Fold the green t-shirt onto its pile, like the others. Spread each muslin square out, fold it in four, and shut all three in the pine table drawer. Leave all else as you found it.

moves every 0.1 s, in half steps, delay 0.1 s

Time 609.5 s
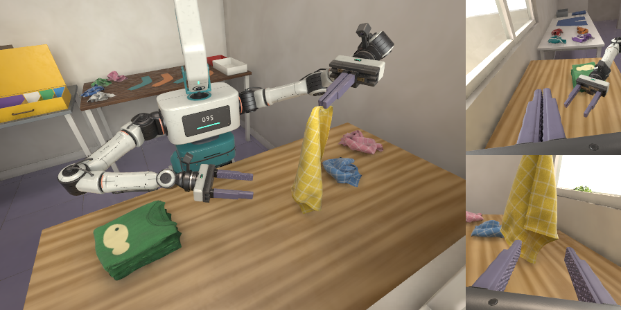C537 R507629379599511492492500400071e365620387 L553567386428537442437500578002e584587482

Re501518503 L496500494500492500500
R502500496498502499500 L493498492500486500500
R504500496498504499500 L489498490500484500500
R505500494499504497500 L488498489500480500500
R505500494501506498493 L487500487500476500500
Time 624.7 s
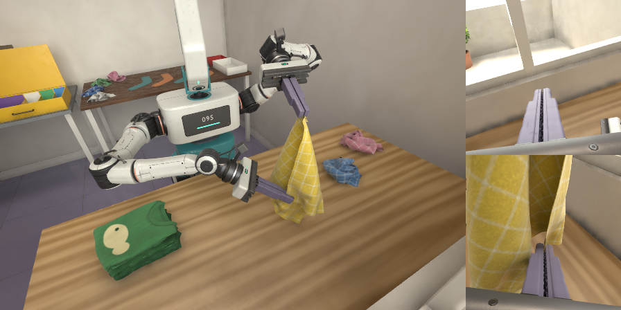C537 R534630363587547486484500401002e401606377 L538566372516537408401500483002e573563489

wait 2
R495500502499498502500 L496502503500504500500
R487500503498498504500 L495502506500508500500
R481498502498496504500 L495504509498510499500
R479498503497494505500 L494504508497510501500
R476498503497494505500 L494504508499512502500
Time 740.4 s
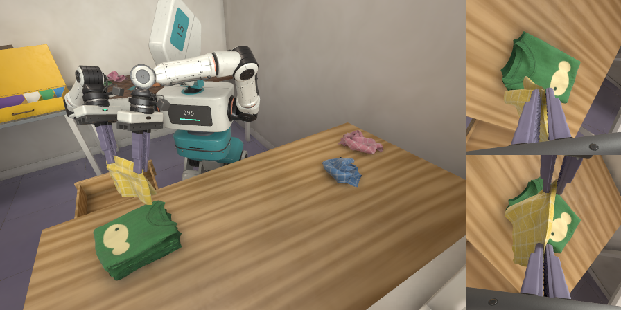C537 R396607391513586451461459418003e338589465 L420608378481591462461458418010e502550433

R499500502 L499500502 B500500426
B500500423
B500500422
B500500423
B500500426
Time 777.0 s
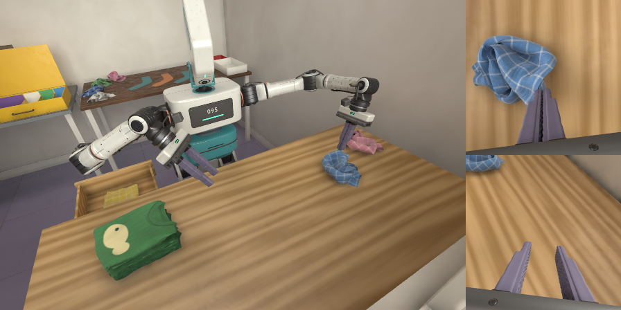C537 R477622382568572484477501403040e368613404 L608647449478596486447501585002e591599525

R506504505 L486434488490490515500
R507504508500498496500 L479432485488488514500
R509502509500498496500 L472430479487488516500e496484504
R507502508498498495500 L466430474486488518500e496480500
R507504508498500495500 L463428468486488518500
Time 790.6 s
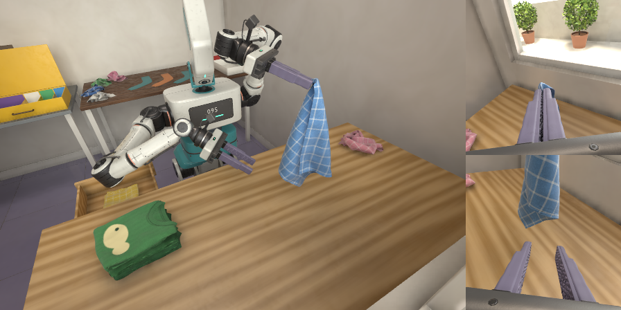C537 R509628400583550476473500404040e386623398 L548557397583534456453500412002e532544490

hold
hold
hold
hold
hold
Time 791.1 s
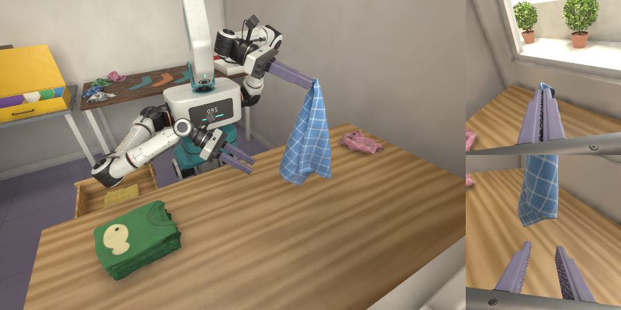C537 R509628400583550476473500404040e386623398 L548557397583534456453500412002e532544490

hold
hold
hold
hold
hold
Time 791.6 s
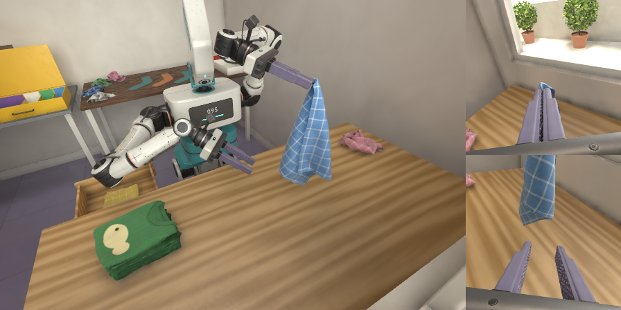C537 R509628400583550476473500404040e386623398 L548557397583534456453500412002e532544490

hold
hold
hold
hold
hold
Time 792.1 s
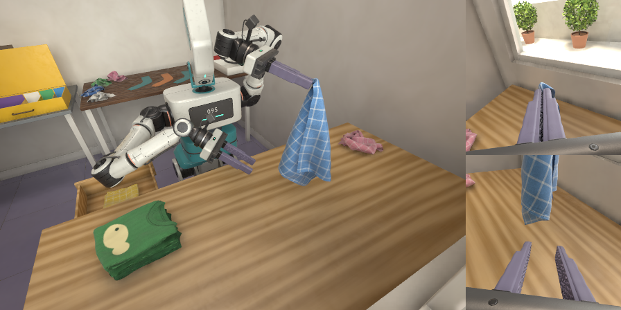C537 R509628400583550476473500404040e386623398 L548557397583534456453500412002e532544490

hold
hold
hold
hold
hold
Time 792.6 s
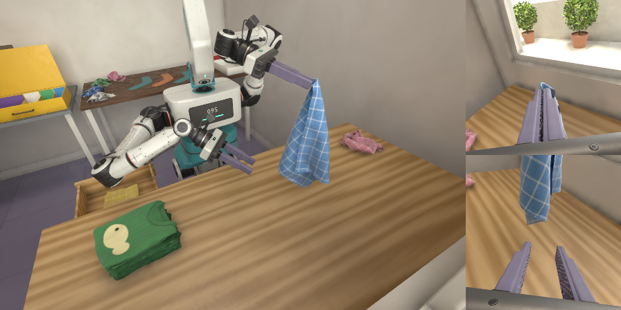C537 R509628400583550476473500404040e386623398 L548557397583534456453500412002e532544490

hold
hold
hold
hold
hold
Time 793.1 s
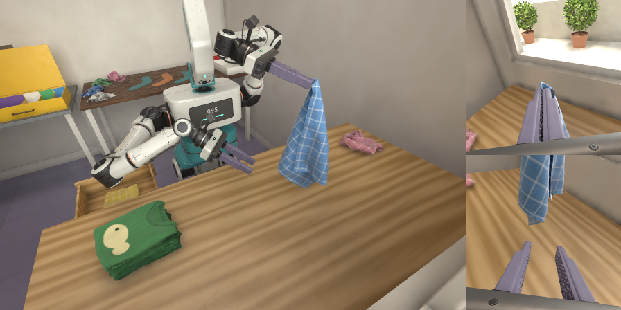C537 R509628400583550476473500404040e386623398 L548557397583534456453500412002e532544490

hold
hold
R513498493
R525496486499498497497
R534494481499496497500
R540492478499494497500
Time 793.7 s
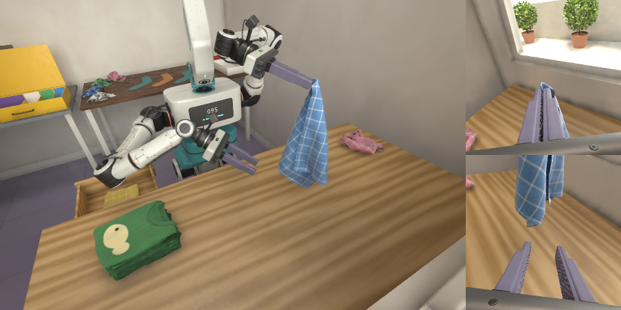C537 R512627398584549477474500404040e388623397 L548557397583534456453500412002e532544490

R544490475499494497500
R542490474498496495500
R535492480499496497497
R528494485499496497500
R515496492
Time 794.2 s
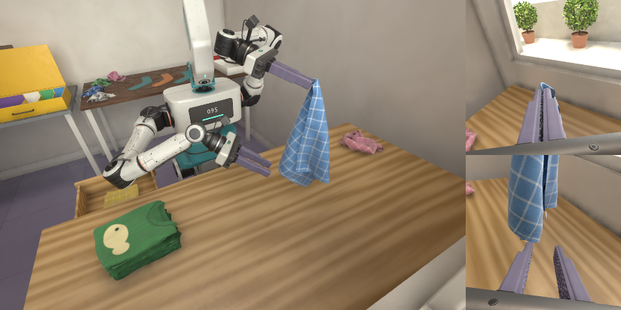C537 R523625392586548481479500402034e396623396 L548557397583534456453500412002e532544490

R504500497
hold
hold
hold
hold
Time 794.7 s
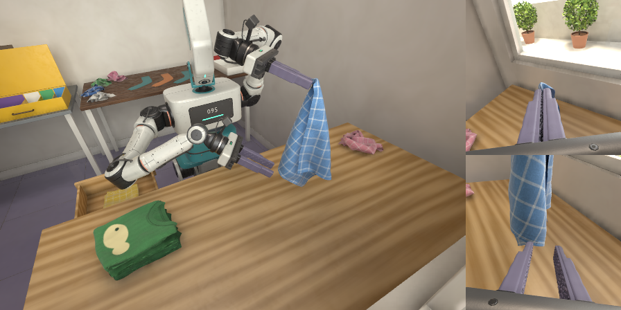C537 R524625391586547481479500402034e397624396 L548557397583534456453500412002e532544490

hold
hold
hold
hold
hold
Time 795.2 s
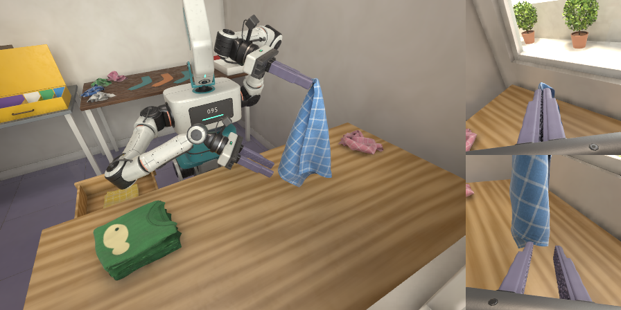C537 R524625391586547481479500402034e397624396 L548557397583534456453500412002e532544490

hold
L500500500500504500500
L500500500500506500500
L502500501500510500500
L503500499500512500500
L503500499500514500500
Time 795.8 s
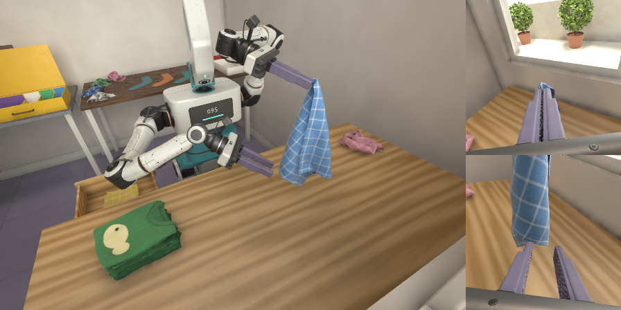C537 R524625391586547481479500402034e397624396 L548557397581534452449500414002e535544492

L500500500500516500500
L500500500500518500500
L500500500500520500500
L500500500499522502500
L500500500500522500500
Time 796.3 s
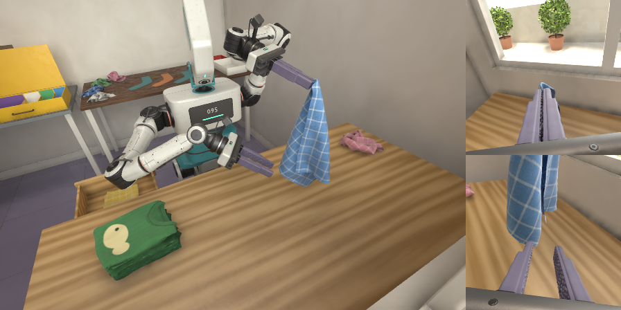C537 R524625391586547481479500402034e397624396 L548557397573534441437500422002e543544499

L500500500500520500500
L498500499500520500500
L500500500502520501500e531508527
L502500501502518501500
L500500500500516500500
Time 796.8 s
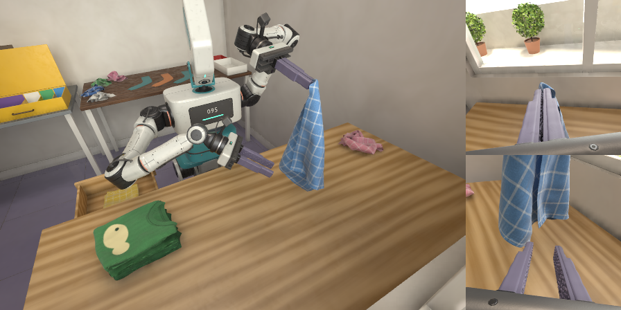C537 R524625391586547481479500402034e397624396 L548557397559534427422500438002e553546506

L500500500500514500500
L499500502500510500500
L497500501500508500500
hold
hold
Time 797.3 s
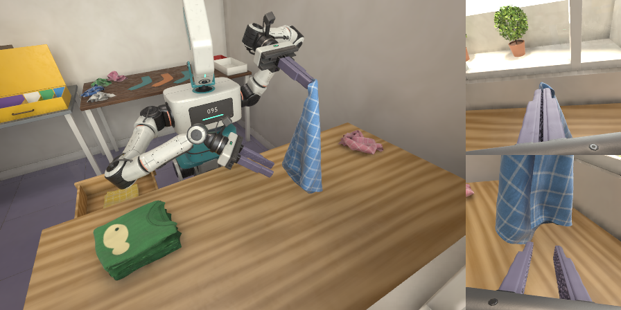C537 R524625391586547481479500402034e397623396 L548557397550534420415500447002e559549510

hold
hold
hold
hold
hold
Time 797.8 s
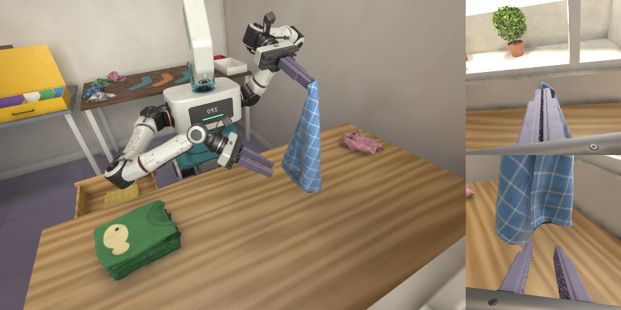C537 R524625391586547481479500402034e397623396 L548557397550534420415500447002e559549510

hold
hold
hold
hold
hold
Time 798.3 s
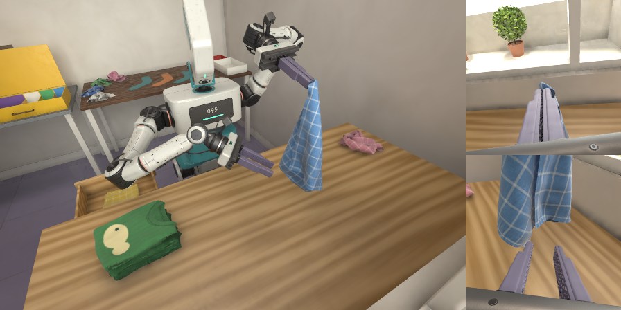C537 R524625391586547481479500402034e397623396 L548557397550534420415500447002e559549510

hold
hold
hold
hold
hold
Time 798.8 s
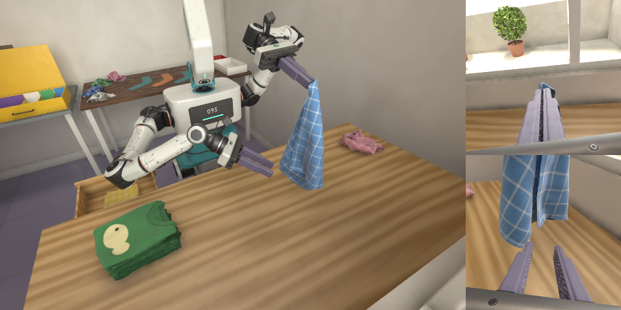C537 R524625391586547481479500402034e397623396 L548557397550534420415500447002e559549510

hold
R505496494501494503500
R513492488500488504496
R521488486500484504500
R524488488501480507495
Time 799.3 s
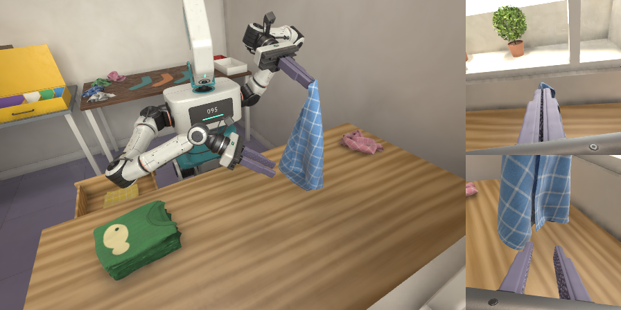C537 R526624390586549486485500401034e399622395 L548557397550534420415500447002e559549510

R530490495501480507500
R530492502501482507500
R529494506500486504500
R525498508500488504500
R515500505
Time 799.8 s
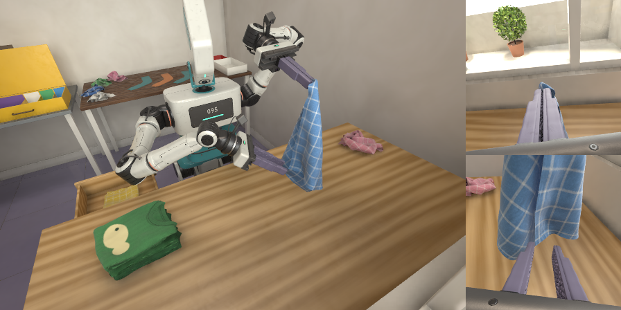C537 R534622389584554501502500400029e409618394 L548557397550534420415500447002e559549510

hold
L500500500
hold
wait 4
R501500507500500500503
R504500513
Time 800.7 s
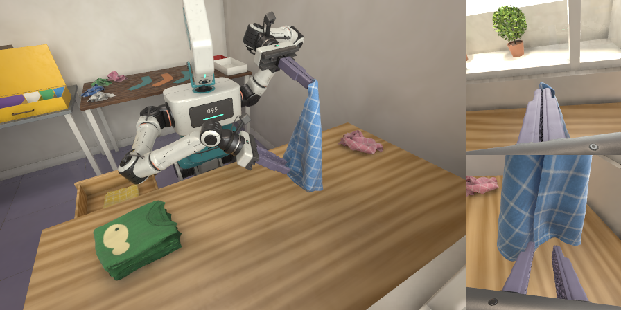C537 R535622390584554503503500400029e411618395 L548557397550534420415500447002e559549510

R512502511
R522506505
R527508500
R526508497
R524508497
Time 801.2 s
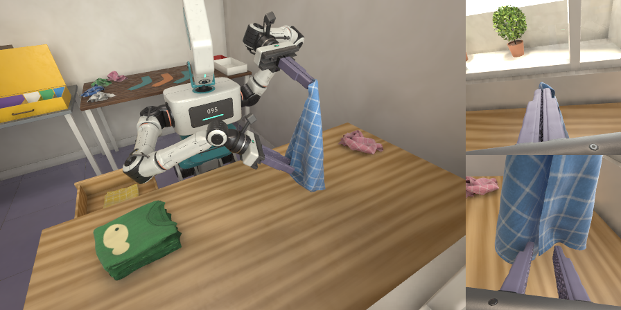C537 R540623392584555503503500400032e415618395 L548557397550534420415500447002e559549510

R520506497
R512502499
hold
hold
R500500500
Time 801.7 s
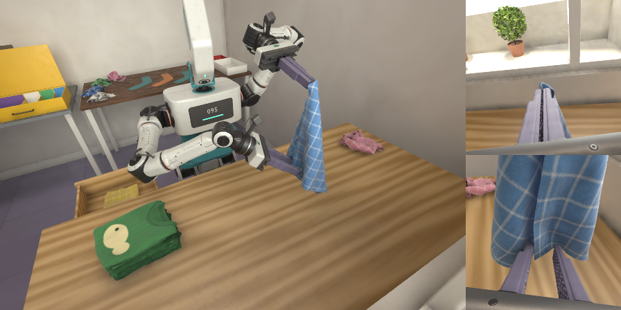C537 R543624391584555503503500400032e419618395 L548557397550534420415500447002e559549510

hold
hold
hold
hold
hold
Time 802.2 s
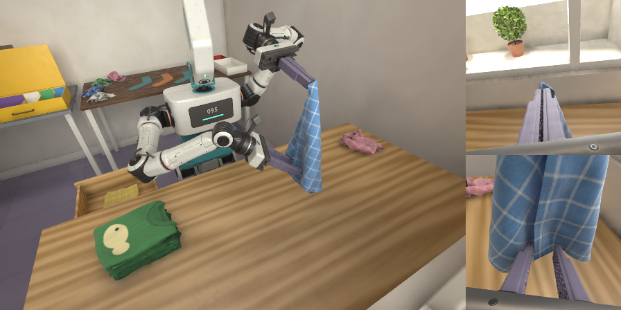C537 R543624391584554503503500400032e418618395 L548557397550534420415500447002e559549510

hold
hold
hold
hold
hold
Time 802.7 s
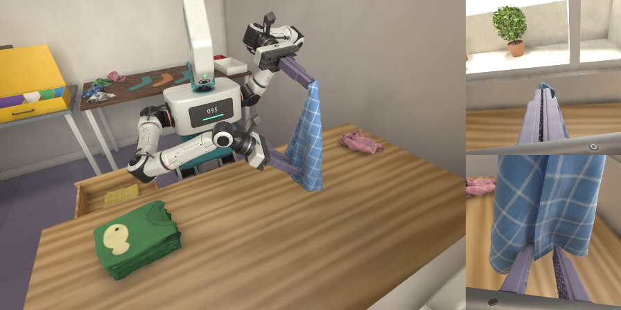C537 R543624391584554503503500400032e418618395 L548557397550534420415500447002e559549510

hold
hold
hold
hold
hold
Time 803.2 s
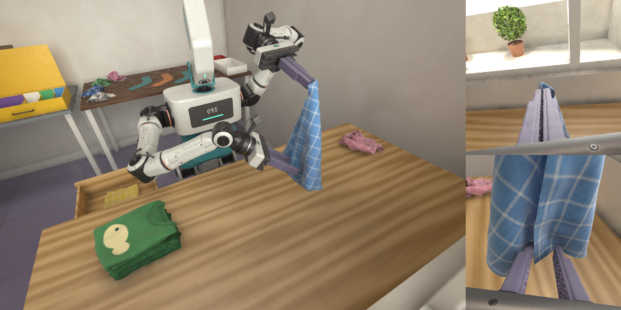C537 R543624391584554503503500400032e418618395 L548557397550534420415500447002e559549510

R504500497500500500492
R508500493500500500482
R510500494
R507500495500500500477
R505500494
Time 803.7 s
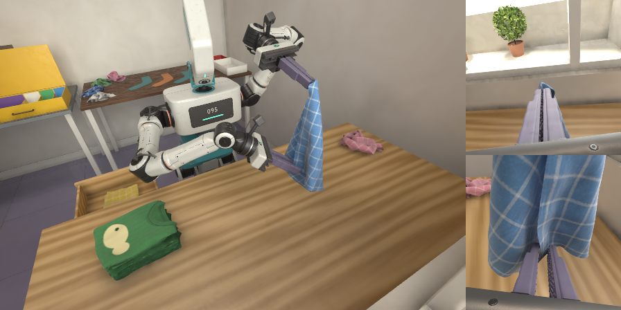C537 R545624390584555503503500400005e420618396 L548557397550534420415500447002e559549510

R505500494
hold
hold
hold
hold
